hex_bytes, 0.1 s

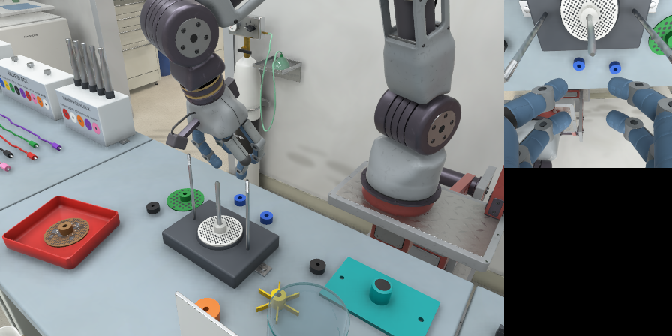R -29 337 565, 24 92 30, -78 0 63, 37, tips 19 -26 147, 18 27 147, -18 26 146, -18 -26 146. Base. Camera 511, 0 53 85, 100 0 0

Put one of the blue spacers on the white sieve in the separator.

79F7DD90E8018A8800B4D800800800800800800800800800800800800800800800
